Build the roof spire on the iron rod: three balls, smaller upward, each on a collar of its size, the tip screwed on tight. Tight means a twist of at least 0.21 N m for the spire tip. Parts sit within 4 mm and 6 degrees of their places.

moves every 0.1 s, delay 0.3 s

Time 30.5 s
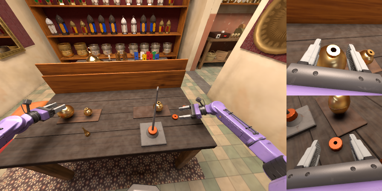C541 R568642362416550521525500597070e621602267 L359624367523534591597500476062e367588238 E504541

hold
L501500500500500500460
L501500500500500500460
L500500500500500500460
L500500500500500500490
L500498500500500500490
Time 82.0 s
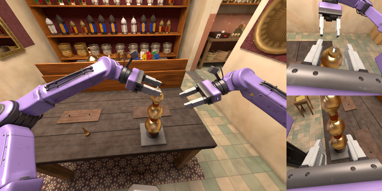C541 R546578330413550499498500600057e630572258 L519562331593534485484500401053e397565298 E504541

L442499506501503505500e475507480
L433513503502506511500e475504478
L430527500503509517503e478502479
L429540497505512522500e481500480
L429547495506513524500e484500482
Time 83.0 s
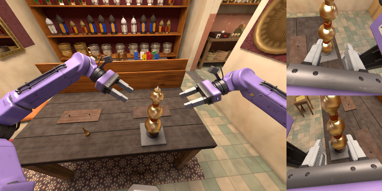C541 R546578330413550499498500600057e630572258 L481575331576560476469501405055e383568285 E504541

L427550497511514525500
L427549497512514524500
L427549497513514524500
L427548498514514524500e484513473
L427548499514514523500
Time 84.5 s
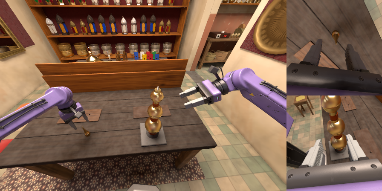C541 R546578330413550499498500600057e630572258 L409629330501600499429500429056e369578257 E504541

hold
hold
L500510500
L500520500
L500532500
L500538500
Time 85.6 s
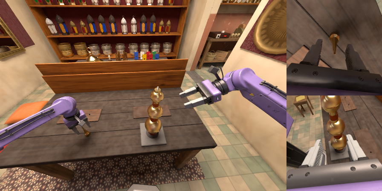C541 R546578330413550499498500600057e630572258 L408643330500600500429500430056e369579257 E504541

L500518500
L500513500
hold
hold
hold
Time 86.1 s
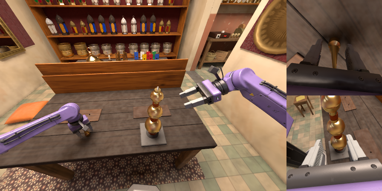C541 R546578330413550499498500600057e630572258 L408653330500600500429500430056e369580258 E504541

hold
L500500500500500500460
L500500500500500500460
L500500500500500500460
L500500500500500500490
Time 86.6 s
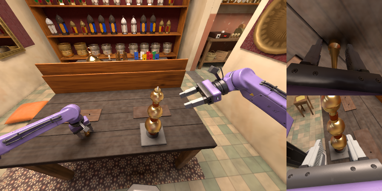C541 R546578330413550499498500600057e630572258 L408654330500600500429500430048e369580258 E504541

L500498500500500500490
L500488500500500500490
L501475500
L508457500
L517445500
L530439500
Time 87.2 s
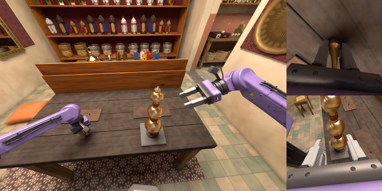C542 R546578330413550499498500600057e630572258 L408652330500600500429500430029e369580258 E504541

L540439501
L548441501e508490529
L552442501e512490535
L554443500e515487538
L555443500500500500500
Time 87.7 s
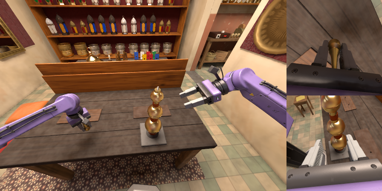C541 R546578330413550499498500600057e630572258 L418631330500600500429500430029e370577262 E504541

L555443500
L555443500
L554443500
L554443500
L554443500
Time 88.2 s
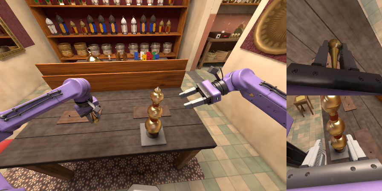C541 R546579330413550499498500600057e630572258 L439610330500600500429500430029e376571276 E504541

L554444500
L555443500e542449521
L554444500e546442512
L554443500e549440506
L554443500e552441500
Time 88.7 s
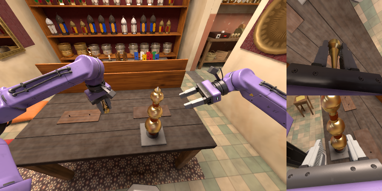C541 R546579330413550499498500600057e630572258 L459590331500600500429500430029e389556288 E504541

L554443500e555445497
L554443500e559449493
L554443500e563454490
L555444500e566460489
L556447500e570465486
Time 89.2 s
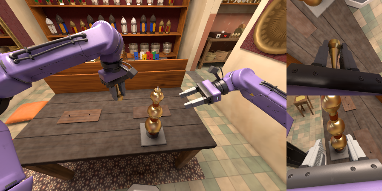C541 R546579330413550499498500600057e630572258 L479568331500600499429499430029e409534289 E504541

L558452500
L560462500
L561472501e575491490
L555483501e567499493
L546490501e554504496
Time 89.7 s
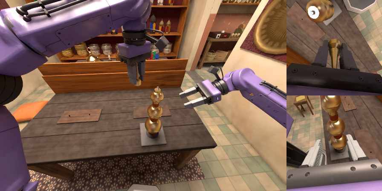C541 R546579330413550499498500600057e630572258 L500549331500600499429499430029e435521285 E504541

L530495500e535506499
hold
hold
L501500500
hold
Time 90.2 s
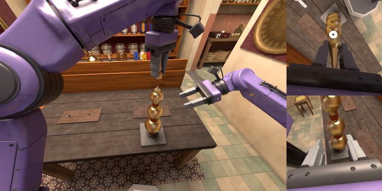C541 R546579330413550499498500600057e629572258 L516545331500600500429500430029e454522283 E504541

hold
L500509499
L499519500
L499527500
L499528500
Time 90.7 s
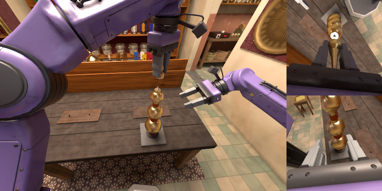C541 R546579330413550499498500600057e630572258 L516545331500600500429500430029e455522283 E504541

L500523500
L500516500
L500510500
L499507499
L499506500
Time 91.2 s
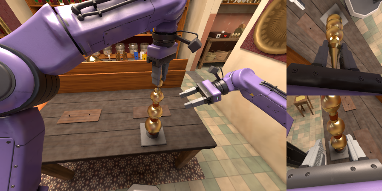C541 R546579330413550499498500600057e630572258 L516554331500600500429500430029e450522284 E504541

L499505499
L500504500
hold
hold
hold
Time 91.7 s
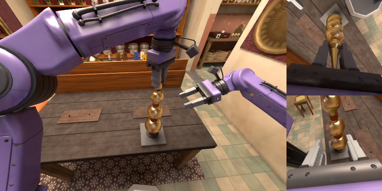C541 R546579330413550499498500600057e630572258 L516557331500600500429500430029e449522284 E504541

hold
L500501499
L500502500
L500503500
L500503500500502500500
L500502499500515500500e496506508
L500501500500532500500
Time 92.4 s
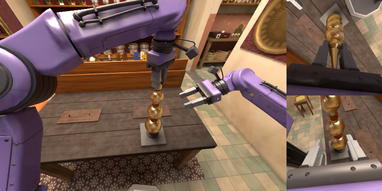C541 R546579330413550499498500600057e630572258 L516558331500600500429500430029e449522285 E504541

L501501499500553500500
L500501499500568500500e492518522
L500501499500578500500
L500501499499583500500e493526527
L500501499499585500500
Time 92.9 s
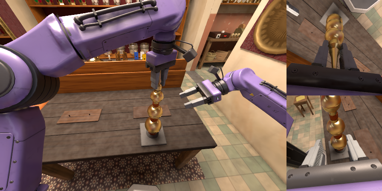C541 R546578330413550499498500600057e630572258 L516558331500600500410500456029e447525289 E504541

L499501499499586500500e499529525
L499501500500586500500e500523519
L499501500500586500500e500516512
L499501500500586500500e500508506
L499501500500586500500e500504503
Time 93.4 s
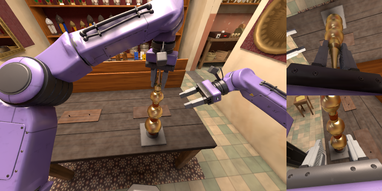C542 R546579330413550499498500600057e630572258 L516558331500600500417500556029e445534297 E504541

L499501501500586500500e500503502
L499501501500586500500e500503502
L499501501500586500500e500500500
L499501501500586500500e499499500
L499501502500586500500e499499499
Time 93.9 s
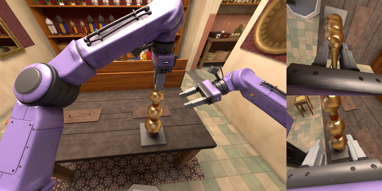C541 R546579330413550499498500600057e630572258 L516558331500600500512500599029e445536299 E504541

L499501502500586500500e500501501
L499501502500586500500e500502501
L499501502501586500500e500502502
L500501502501586500500e500501501
L500501502501586500500e500501501
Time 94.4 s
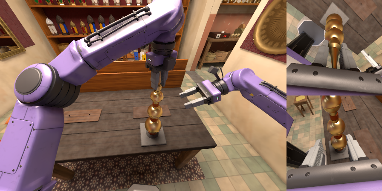C541 R546579330413550499498500600057e630572258 L516559331500600500594500535029e445536300 E504541

L500501502501586500500e500500500
L500501502500586500500e500500500
L501501502500586500500e500503502
L501501501500586500500
L501501501500586500500
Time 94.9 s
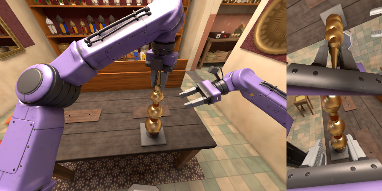C541 R546578330413550499498500600057e630572258 L516559331500600500574500433029e446536300 E504541

L501501501500583500500
L501501501500570500500
L501501501500552499500
L501501500500532499500
hold
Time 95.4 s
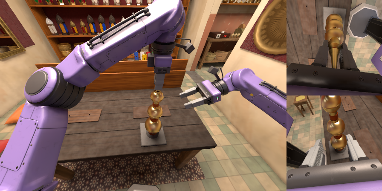C541 R546579330413550499498500600057e630572258 L516559331499600500475500403029e447541302 E504541

hold
hold
hold
hold
L501501500500500500511
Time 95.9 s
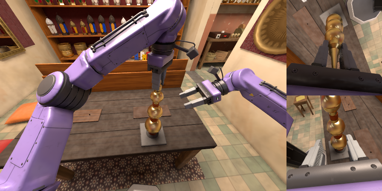C541 R546579330413550499498500600057e630572258 L516559331500600500442500418029e447543304 E504541

hold
hold
hold
L499499500500492500500
L499499500500477500500
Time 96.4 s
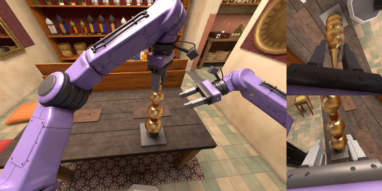C541 R546579330413550499498500600057e630572258 L516559331500600500442500419040e447544304 E504541

L499499500500458500500e496490494
L500499500500439500500
L500499500501426500500
L500499500501419500500
L500499500501417500500e496474481
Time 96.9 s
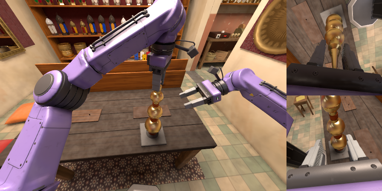C541 R546579330413550499498500600057e630572258 L516559331500600500471500404040e447541302 E504541

L500499500501416499500
L500500500500415499500
R500500500 L499500501500415499500
L499500500500415500500
L500499500500415500500e507478475
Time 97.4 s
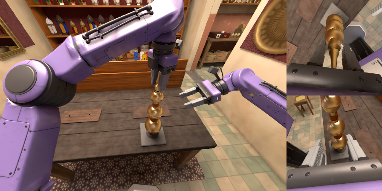C541 R546579330413550499498500600057e630572258 L516559331500600500569500427040e445531295 E504541

L500499500500415500500
L500499500501415500500
L500499500500415500500
L499500500500415500500
L500499500500414500500
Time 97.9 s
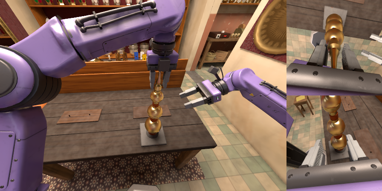C541 R546579330413550499498500600057e630572258 L516559331500600500596500528040e448522286 E504541

L499499500500414500500
L500499500500415500500e518491477
L500499500500415500500e516493481
L500500500500415500500e511496488
L499500501500415500500e507498493
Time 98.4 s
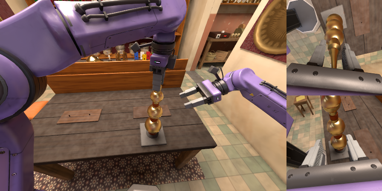C541 R546579330413550499498500600057e630572258 L516559331500600500519500598040e454517276 E504541

L499500501500415501500e504499497
L499500500500415500500e502500499
L500500500500414500500e500500500
L500500500500414500500e500500500
L500500500500414500500e500500500
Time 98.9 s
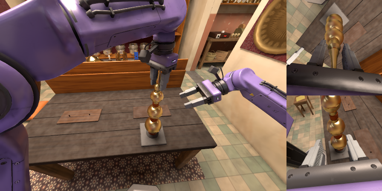C541 R546579330413550499498500600057e630572258 L516559331500600500422500562040e457516272 E504541

L500500500500415500500e501500500
L500500500500424500500e500500500
L500500500500439500500
L500500500500459500460
L500500500500477500500
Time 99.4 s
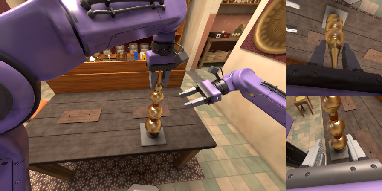C541 R546579330413550499498500600057e630572258 L516559331500600500408500460040e457516272 E504541

hold
hold
L501500500500507500500
L500500500500523500500
L500500500500543500500
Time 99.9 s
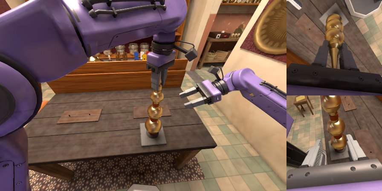C541 R546579330413550499498500600057e630572258 L516559331500600500429500430029e458516272 E504541

L500500500500562500500e483505518
L500500500500574500500
L500500500499581500500
L500500499499584500500e482513526
L500500499499585500500
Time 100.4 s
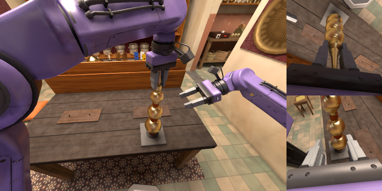C541 R546579330413550499498500600057e630572258 L516559331500600501403500474029e454517275 E504541

L500500499500585500500
L500500500500585500500e486519527
L499500500500585500500
L499500500500585500500
L499500500500585500500e491524527
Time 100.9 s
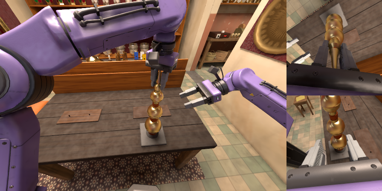C541 R546579330413550499498500600057e630572258 L516559331500600500432500573029e448522284 E504541

L499500500500585500500
L499500501500585500500e496528526
L499500501500585500500
L499500501499585500500
L499500501500585500500e501517514
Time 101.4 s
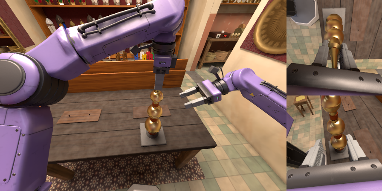C541 R546578330413550499498500600057e630572258 L516559331500600500534500594029e445530294 E504541

L499500502500585500500e501509507
L499500502500585500500e501503503
L499500502500585500500e501501501
L499500502500585500500e501500501
L500500502500585500500e500499499
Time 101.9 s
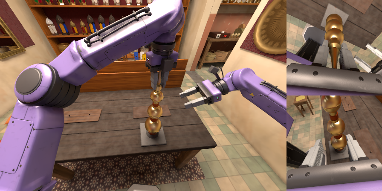C541 R546578330413550499498500600057e630572258 L516559331500600500599500513029e445536300 E504541

L500500502500585500500e500499499
L500500502500585500500e501499499
L500500502500586500500
L501500501500586500500
L501500501500586500500
